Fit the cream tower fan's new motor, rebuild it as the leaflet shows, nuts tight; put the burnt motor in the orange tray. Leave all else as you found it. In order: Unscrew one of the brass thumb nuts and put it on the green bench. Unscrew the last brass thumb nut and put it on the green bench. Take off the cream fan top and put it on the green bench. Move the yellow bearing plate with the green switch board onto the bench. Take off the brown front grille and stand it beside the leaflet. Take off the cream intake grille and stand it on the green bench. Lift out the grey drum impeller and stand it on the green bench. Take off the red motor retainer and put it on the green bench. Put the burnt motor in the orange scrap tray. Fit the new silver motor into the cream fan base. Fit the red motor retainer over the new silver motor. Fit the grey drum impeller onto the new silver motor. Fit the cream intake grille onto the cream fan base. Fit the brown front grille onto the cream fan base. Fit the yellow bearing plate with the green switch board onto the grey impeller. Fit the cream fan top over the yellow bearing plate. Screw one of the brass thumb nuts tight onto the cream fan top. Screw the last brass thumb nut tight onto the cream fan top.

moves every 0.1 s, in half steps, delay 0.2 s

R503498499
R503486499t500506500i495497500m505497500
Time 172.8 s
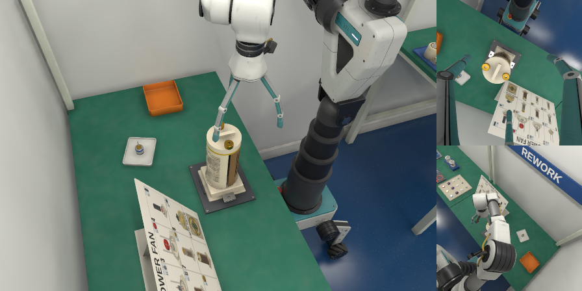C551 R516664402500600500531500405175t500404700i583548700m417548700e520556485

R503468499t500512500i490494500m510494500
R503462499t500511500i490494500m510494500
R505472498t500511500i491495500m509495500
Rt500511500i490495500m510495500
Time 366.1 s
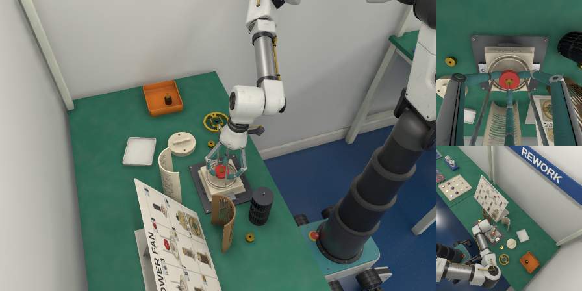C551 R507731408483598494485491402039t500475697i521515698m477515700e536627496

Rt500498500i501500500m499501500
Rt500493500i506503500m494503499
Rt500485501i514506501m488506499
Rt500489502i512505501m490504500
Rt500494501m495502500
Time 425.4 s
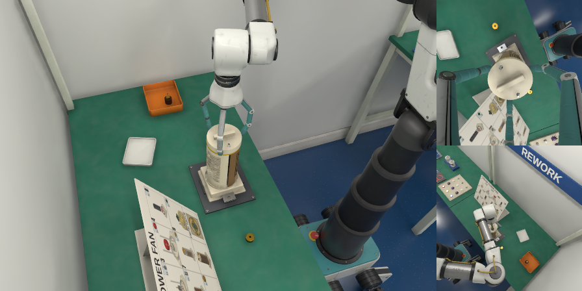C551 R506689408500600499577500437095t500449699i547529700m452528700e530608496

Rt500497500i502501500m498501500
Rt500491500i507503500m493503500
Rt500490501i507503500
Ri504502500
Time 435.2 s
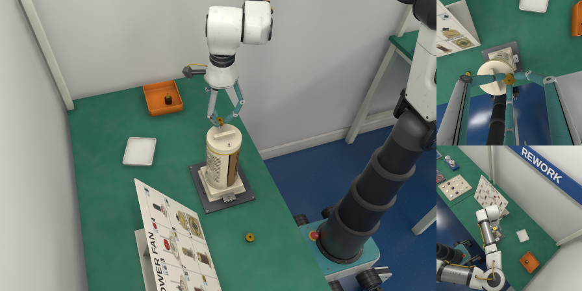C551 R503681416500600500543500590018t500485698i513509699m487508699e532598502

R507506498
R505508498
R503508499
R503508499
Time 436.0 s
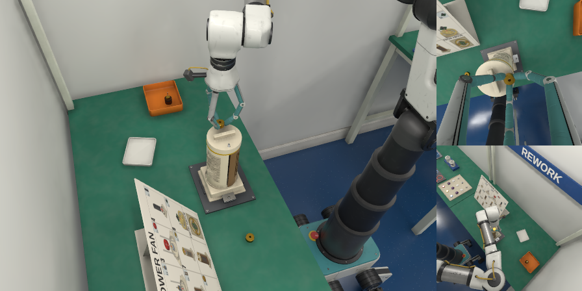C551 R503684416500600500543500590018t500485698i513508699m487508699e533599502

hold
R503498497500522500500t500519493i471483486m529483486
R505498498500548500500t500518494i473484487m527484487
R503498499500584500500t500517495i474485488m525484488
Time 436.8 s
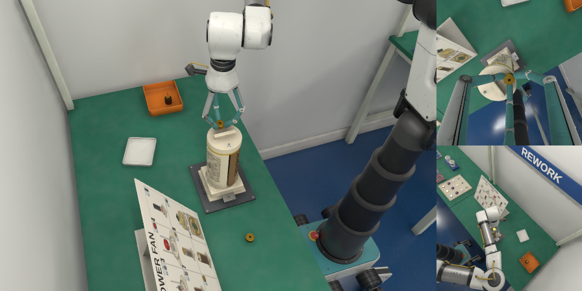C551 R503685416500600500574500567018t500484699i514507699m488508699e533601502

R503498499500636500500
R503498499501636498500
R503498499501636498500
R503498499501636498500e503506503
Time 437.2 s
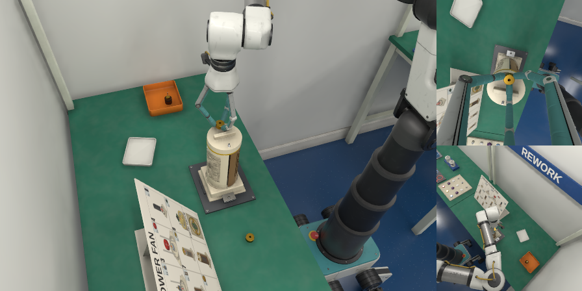C551 R503685416500600499599500486018t500484699i513508699m487508699e533602503

R503498499502636501500
R504498499502636501500
R504498499501634498500
R504498499501634498500e504506506
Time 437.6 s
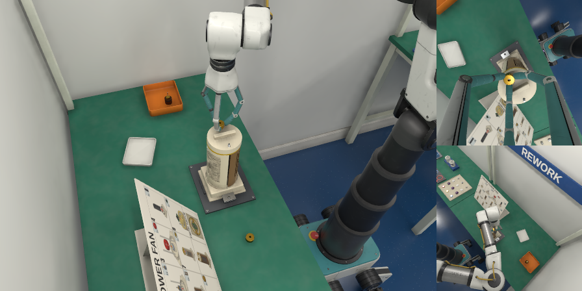C551 R503685416501600500567499426018t500484699i513508699m487508699e533603502

R503498499501634498500t500516495i477488490m523486490
R503498499500636500500
R503498499500636500500
R504498499500636500500e505508504
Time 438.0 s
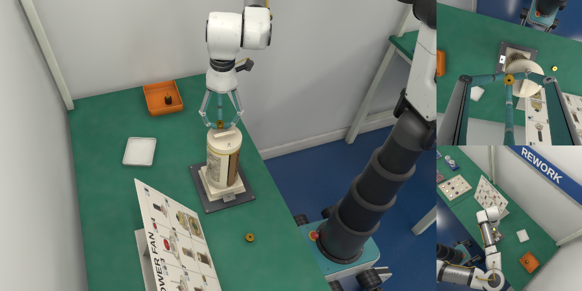C551 R503685416501600500486500401018t500484699i513508699m487508699e533605502

R504498499501636498500
R505498498501636498500
R505498498500636500500e504506506
R505498498500634500500
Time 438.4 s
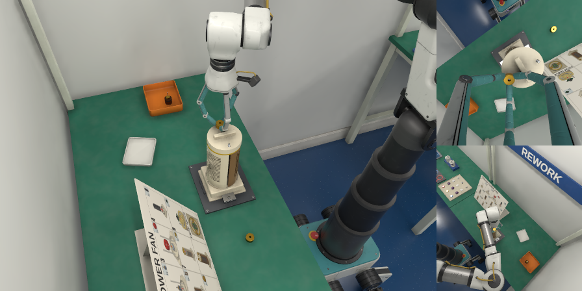C551 R503685416501600499420500440018t500484699i513508699m487508699e534607503

R505498498500634500500
R505498498501634498500
R503498497501636498500e504506506
R503498497500636500500
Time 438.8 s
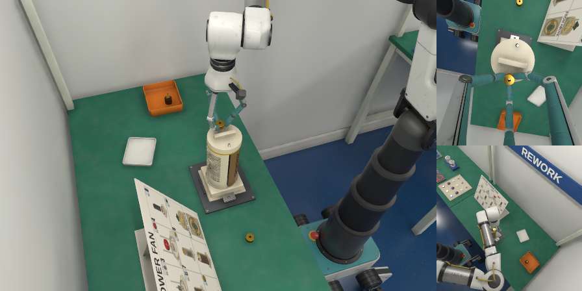C551 R503685416500600499400500504018t500484699i513508699m487508699e534608503

R505496498500636500500
R505496498500634500500
R503498499500628500500
R503498497500592500500
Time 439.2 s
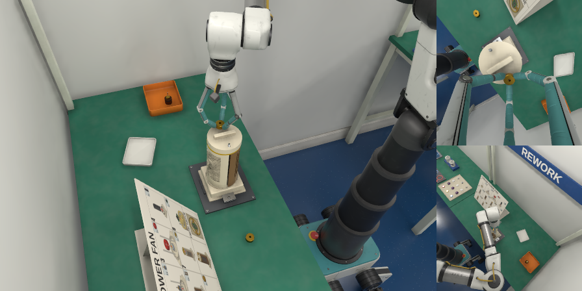C551 R503685416500600499432501574018t500484699i513508699m487508699e534609503

hold
R503496497500518500500
hold
hold
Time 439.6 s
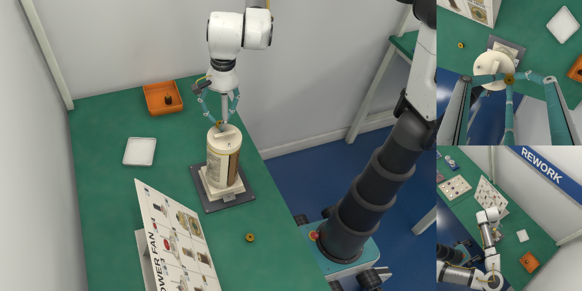C551 R503685416500600499485501599018t500484699i513508699m487508699e535611503

hold
R503498497500494500500t500508498i488493496m512492496
R503498497500482500500t500499500i500500501m500500501e501490504
R503498499500444500500i501500500m499500500
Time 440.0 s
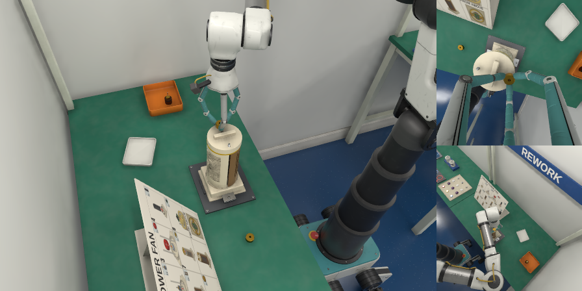C551 R503685416500600499486501599018t500484699i513508699m487508699e535611503

R503498499500404500500t500498500i501500500m499501500
R503498499499374502500t500498500i501500499m499501499
R503498499499362502500t500498500i502500499m499502499
R503498499499360502500e501486504
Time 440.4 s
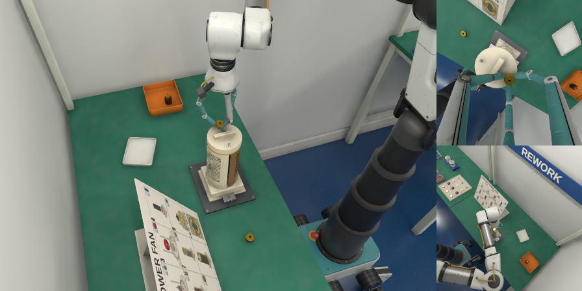C551 R503685416501600499444501583024t500482699i516510700m484509700e534610503

R503498499499358502500m499501500
R503498499499358502500t500499500m498501500
R503498499500358500500i501501500
R503498499500358500500t500498500
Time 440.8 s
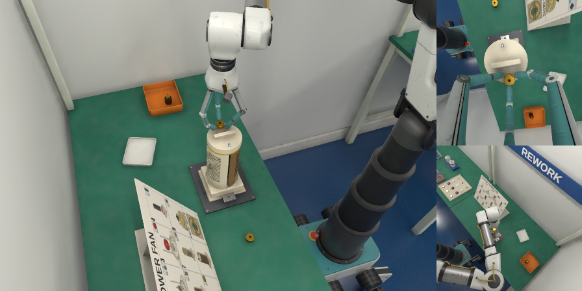C551 R503685416500600499401501515027t500480699i517510699m483511699e534608503

R503496499500358500500e499488502
R503496499499358502500
R503496499499358502500
R504498499499358502500i501500501e501486504
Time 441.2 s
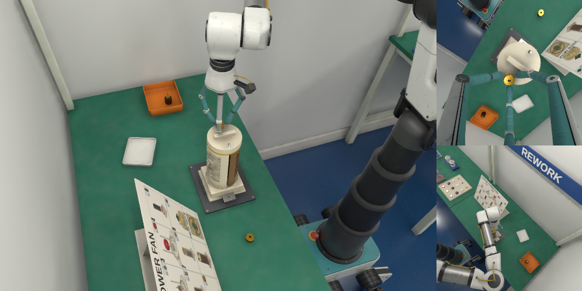C551 R503685416501600499416500446030t500478699i518511699m482511699e534607503

R503498499499358502500
R503498497499358502500
R505498498502358501500
R503498499501358503500
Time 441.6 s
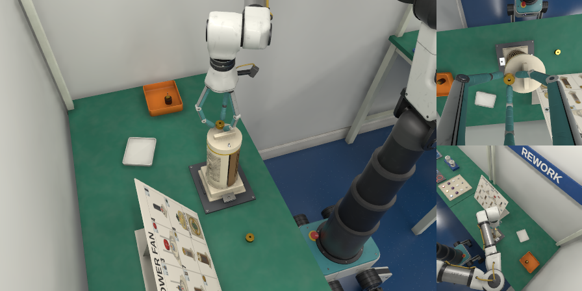C551 R503685416501600499482499402031t500478699i519511700m482511699e534605503

R503496499499358502500e500492500
R503498499499358502500
R503496499500358500500
R504498499500358500500e501486504
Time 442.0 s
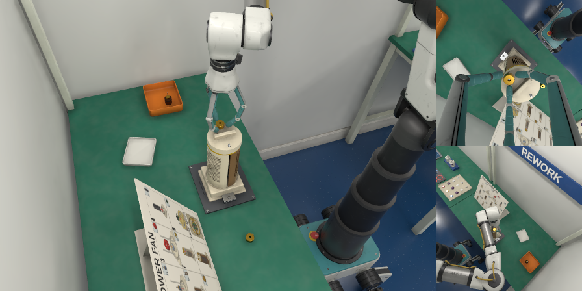C551 R503685416500600500568499427031t500478699i519511700m482511699e533603503

R503498497500358500500
R503498497499358502500
R503498497499358502500m499500501
R503496499499358502500
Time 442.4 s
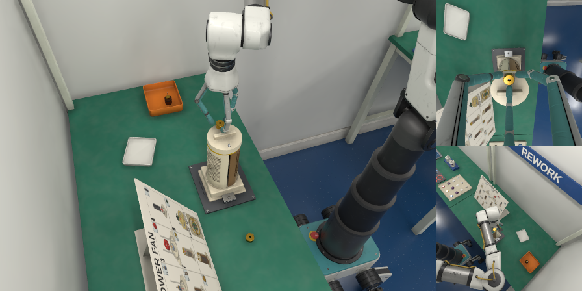C551 R503685416501600500600499490030t500478699i519511700m482511699e533602502

R503496499499358502500e502490505
R503498499499358502500
R503498499499366502500
R504498499500404500500
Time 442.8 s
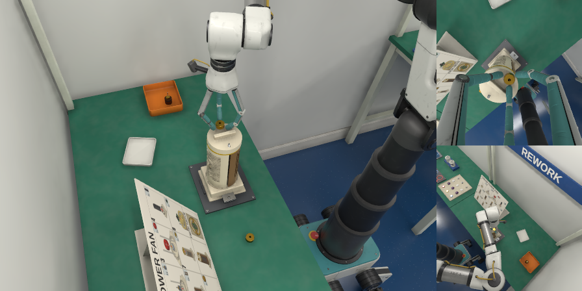C551 R503685416500600500575500566031t500478699i519511700m481511700e533601502

R503498499500448500500
hold
hold
hold
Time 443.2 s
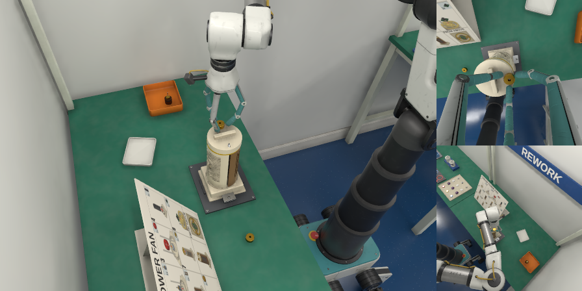C551 R503685416500600500532500595031t500478699i519511700m481511700e533600502

hold
R504496499500502500500t500504501i495497500m505497500
R504496499500504500500
R503498499500508500500t500505500i495497500m505497500
R503498497500510500500t500506500i499499500m505497500
R503498497500518500500t500502499i498498499m502499499
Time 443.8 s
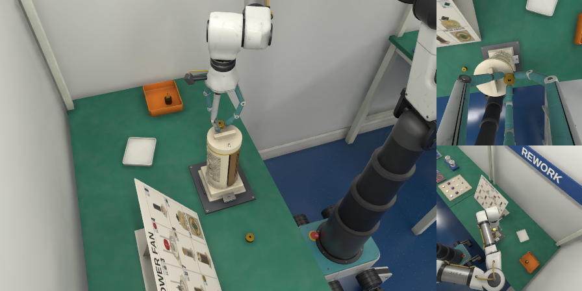C551 R503685416500600499532500595023t500481700i515509700m485509700e533600503

R503498499500532500500t500508497i489493496m510494496
R503498499500566500500t500514495i480489492m518489492e503502503
R503498499500602500500t500516494i478489491m519487491
R503498499502626501500m519487491
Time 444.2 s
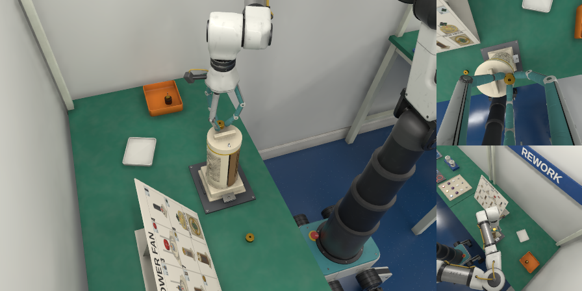C551 R503685416500600499541500591020t500484699i515508700m487509700e533601503

R503498499502636501500i478489491e502502505
R504496499503638499500t500516495i477489491m520486491
R504496499501640498500t500517494i476488490m522486490
R504496499500640500500
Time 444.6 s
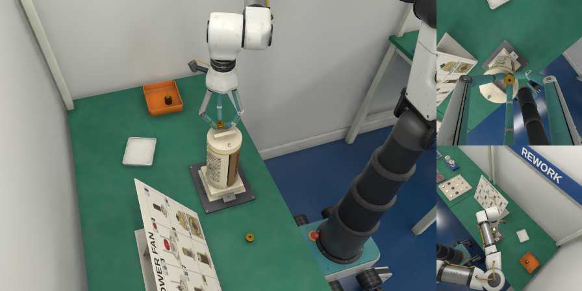C551 R503685416500600500588500548018t500484699i514508699m487508699e533601502

R504496499500640500500
R504496499500638500500t500514495i479490492m519488492e503504503
R504498499501640498500t500516495i477489491m521486491
R503498499501640498500t500514495i479490492m519488492
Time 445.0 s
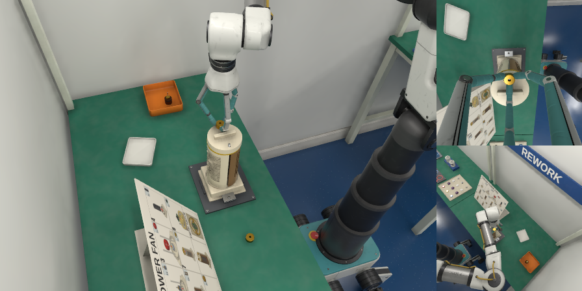C551 R503685416500600500592500460018t500484699i514508699m487508699e533603503

R505498498501640498500t500512497i483492494m516490494
R505496498500640500500t500514495i481491492m518489492
R505498498500640500500t500512496i483492493m516490493e505510504
R505498498500640500500t500514495i481491492m518489492
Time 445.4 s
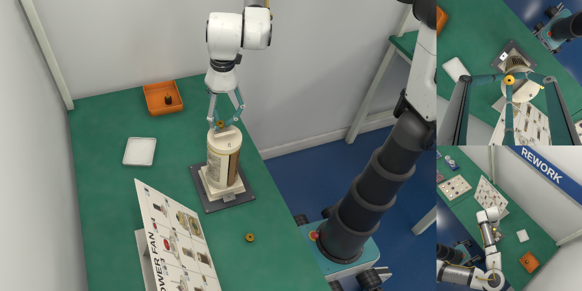C551 R503685416501600500544499410019t500484699i514508699m487508699e533604503

R505496498501638498500t500515495i479489491m521487491
R505496498501638498500t500517494i477488490m524486489e503506503
R505496498501640498500
R505498498500640500500
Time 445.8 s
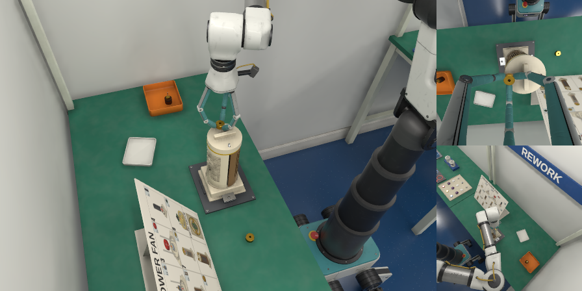C551 R503685416500600499465500406019t500484699i513509699m486508699e534606503

R504498499500640500500m523486490
R504498499500640500500e504504506
R504496499501640498500
R503496497501640498500
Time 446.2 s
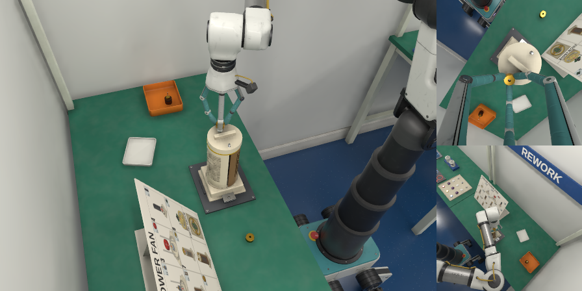C551 R504685416500600499408500460018t500485699i513509699m486508699e534607503

R503496499501640498500
R504498499500640500500
R504496499500640500500e506508506
R504496499500640500500
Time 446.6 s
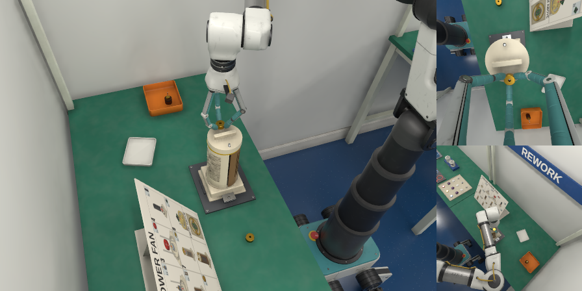C551 R503685416501600499413501549018t500485699i513509699m487508699e534609503

R504496499500632500500
R504498499500594500500
hold
R505496498500518500500
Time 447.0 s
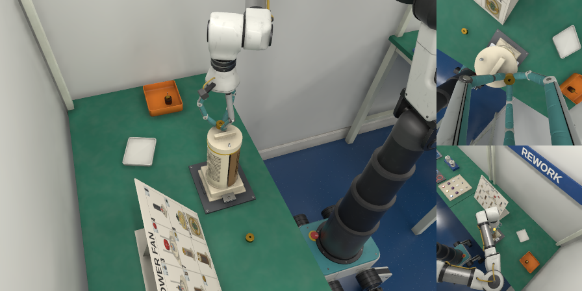C551 R504685416500600499473501596018t500485699i514509699m487508699e535611503

hold
hold
hold
R503496499500494500500t500508498i488494496m512493496
